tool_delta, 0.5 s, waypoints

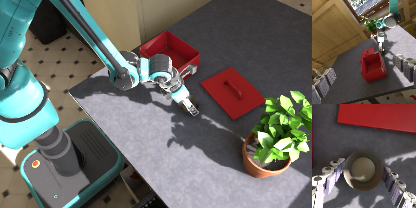R 77 749 520, 38 91 16, 41 0 -91, 78. L -306 429 915, 77 21 -60, -63 33 -70, 116. Camera 783, -5 82 57, 100 6 0

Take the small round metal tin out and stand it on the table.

R496499509500500500520 L500500500500500500500
